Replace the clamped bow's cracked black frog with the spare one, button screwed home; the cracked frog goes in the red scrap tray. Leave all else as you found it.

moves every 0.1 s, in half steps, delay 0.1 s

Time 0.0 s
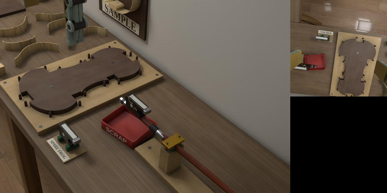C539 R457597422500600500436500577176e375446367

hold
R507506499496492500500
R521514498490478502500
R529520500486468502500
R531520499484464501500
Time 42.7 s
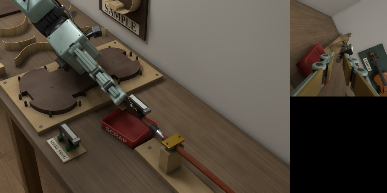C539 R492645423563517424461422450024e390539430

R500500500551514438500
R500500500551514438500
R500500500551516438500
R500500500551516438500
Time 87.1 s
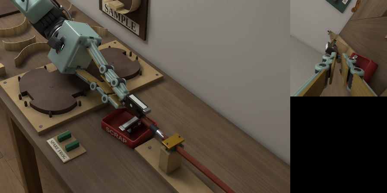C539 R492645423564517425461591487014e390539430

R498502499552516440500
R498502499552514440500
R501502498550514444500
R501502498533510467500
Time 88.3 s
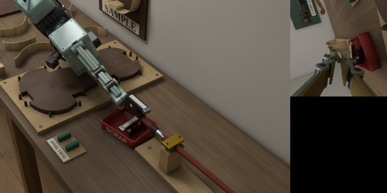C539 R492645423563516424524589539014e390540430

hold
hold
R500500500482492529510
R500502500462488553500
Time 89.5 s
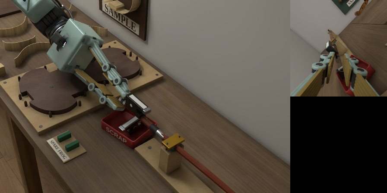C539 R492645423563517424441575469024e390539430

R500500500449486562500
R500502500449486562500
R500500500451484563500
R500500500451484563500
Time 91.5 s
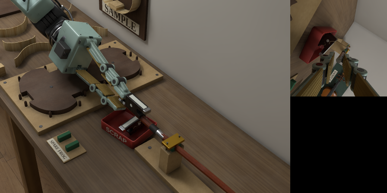C539 R491645423563517424543411515024e390539430

hold
R500500500501500498488
R500500500519504478500
R500500500539510454500
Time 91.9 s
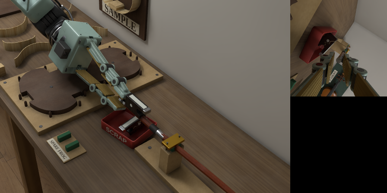C539 R491645423563517424543411515024e390539430

R500500500547514440500
R500502500551516438500
R500502500552514436500
R500502500554514437500
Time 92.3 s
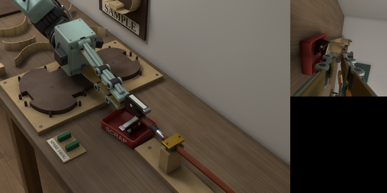C539 R492645423563517424504402482014e390539430

R500502500553514438500
R500502500553514438500
R500502500553514438500
R500502500553514438500
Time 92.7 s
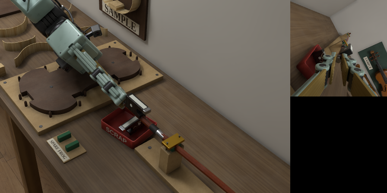C539 R492645423563517424458425449014e390539430

R500502500550514439500
R501502498550514439500
R501502498551512438500
R501500498553512438500
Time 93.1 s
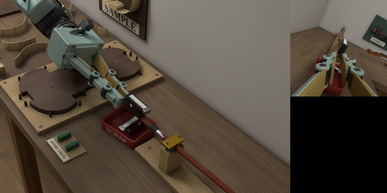C539 R492645423562517424428476435013e390540430

R500500500553514438500
R501500498551516438500
R501500498550516439500
R501502498550514439500
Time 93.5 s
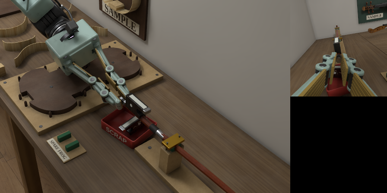C539 R492645423563517424425537445013e390539430

R498502499551516438500
R498502499551516438500
R499502497553516438500
R499502497553516438500
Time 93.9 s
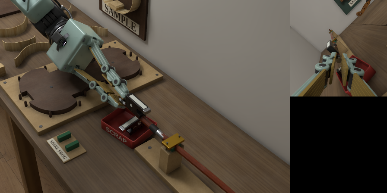C539 R492645423563517424449582475014e390539430

R499502497552516440500
R498502499552516440500
R500502500553516438500
R500502500550516439500
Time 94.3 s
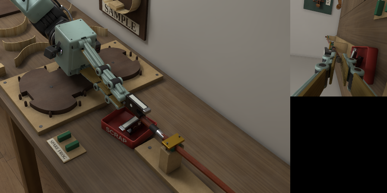C539 R492645423563517425492598515014e390539430

R501502498535510459500
R501502498516504485500
hold
hold
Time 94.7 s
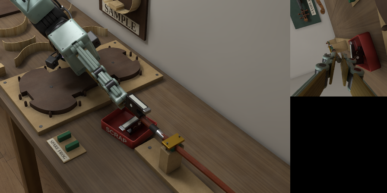C539 R492645423563516424524589539014e390539430

R500502500480494528510
R500502500457488555500
R500502500449486567500
R500502500449484567500
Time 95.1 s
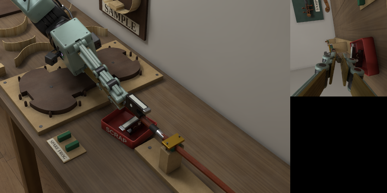C539 R492645423563517424505597525015e390540430

R500498500450484565500
R500500500449486562500
R500500500449486562500
R500502500449486562500
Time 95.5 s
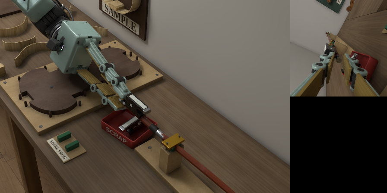C539 R492645423563517424458589486024e390539430

R500500500449486562500
R500502500449486562500
R500498500449486562500
R500498500449486562500
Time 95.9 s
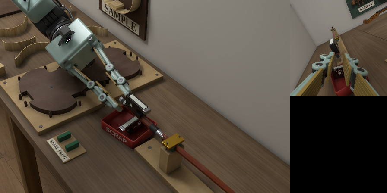C539 R492645423563517424427549451024e390539430

R500500500451486563500
R500500500451486563500
R500500500450484561500
R500502500449484562500
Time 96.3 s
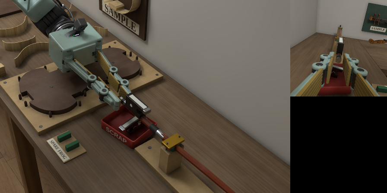C539 R492645423562518424424490436024e390539430

R500500500449486562500
R500500500449486562500
R500500500449486562500
R500500500449486562500
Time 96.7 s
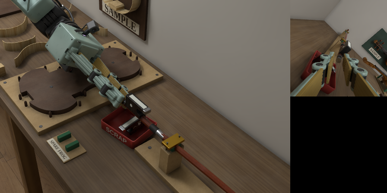C539 R492645423563517424449435443024e390539430

R500500500449486562500
R500500500450486561500
R500500500451486563500
R500500500451486563500
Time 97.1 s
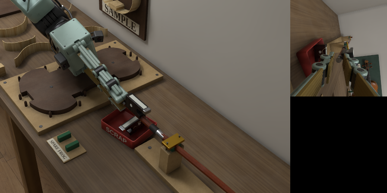C539 R492645423563517424492404472024e390539430

R500500500449486562500
R500502500453486558500
R500500500470492537500
hold
